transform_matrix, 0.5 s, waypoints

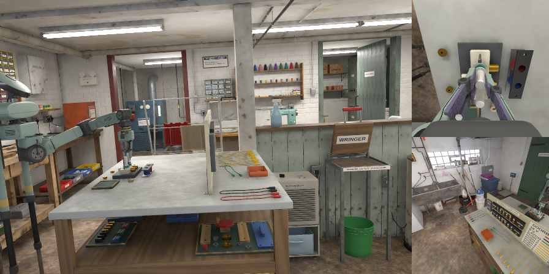R 759 48 976, 0 0 -100, 100 -9 0, 18. Base. Camera 1144 -1888 1316, 5 99 -13, 100 -6 -6
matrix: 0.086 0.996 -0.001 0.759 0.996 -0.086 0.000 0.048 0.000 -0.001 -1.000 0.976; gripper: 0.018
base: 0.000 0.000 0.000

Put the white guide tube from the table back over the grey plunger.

matrix: 0.081 0.997 0.000 0.759 0.997 -0.081 -0.003 0.048 -0.003 0.000 -1.000 0.965; gripper: 0.014
